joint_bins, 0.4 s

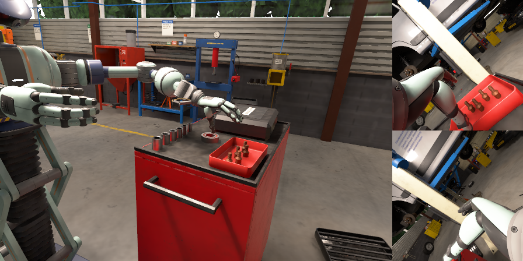R joints 31 20 -7 132 -152 68 -79, 573 -138 1249, 52 86 -3, 85 -52 -5, 96, tips 15 -12 123, 21 106 124, 4 106 125, -13 107 122. L joints 95 56 -101 90 29 -31 62, 743 325 1099, 55 5 -83, -83 18 -53, 96, tips 15 12 123, 21 -106 124, 4 -106 125, -13 -107 122. Torso joints 449. Camera 952 -461 1343, -36 88 -32, 92 40 6

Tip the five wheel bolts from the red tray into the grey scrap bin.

128 128 128 128 128 128 128 255 128 128 128 128 128 128 128 128 128 128 128 128 120 128 132 128 119 128 134 239 128 121 129 128 134 129 128 134 128 128 135 128 128
